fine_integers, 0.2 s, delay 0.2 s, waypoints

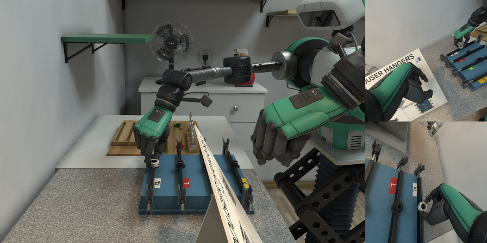R 595 190 83, 11 -11 -99, 51 86 -4, 11, tips 15 29 124, 15 65 125, 7 45 63, -10 42 56, -22 42 51. L 381 477 217, 3 -25 -97, -100 2 -4, 12, tips 15 -28 124, 15 -66 125, 7 -43 74, -10 -41 66, -21 -40 59. Base. Camera 553 926 421, -4 -95 -30, -100 4 2
59475,18968,8331,7890,28935,-1219,1085,1497,2885,12404,1530,6452,12538,687,4488,6306,-971,4199,5601,-2181,4170,5082,38103,47672,21736,20718,-21289,3091,1225,1501,-2761,12446,1515,-6635,12523,651,-4338,7380,-966,-4071,6621,-2094,-3952,5906,0,0,0

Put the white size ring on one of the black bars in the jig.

59660,18987,8503,7886,28939,-1222,1374,1491,2622,12430,1529,6581,12552,686,4466,6323,-998,4137,5655,-2128,4138,5076,38099,47664,21766,20828,-21214,3127,1253,1505,-2688,12352,1505,-6634,12503,643,-4364,7383,-970,-4066,6489,-2151,-3950,5839,1,-29,-1
